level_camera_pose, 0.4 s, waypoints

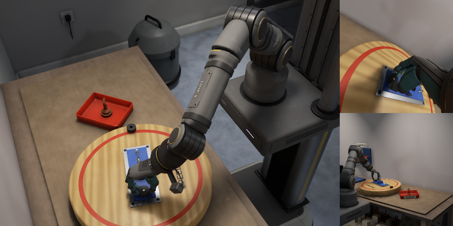R -85 798 535, 0 100 0, -98 0 18, 21, tips 8 22 104, 19 54 105, 4 56 106. Base. Camera 1752, -2 70 71, 100 2 0
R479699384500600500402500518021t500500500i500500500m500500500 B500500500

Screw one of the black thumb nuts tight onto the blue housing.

R479699384500600500402500518032t501493500i500508500m500507500
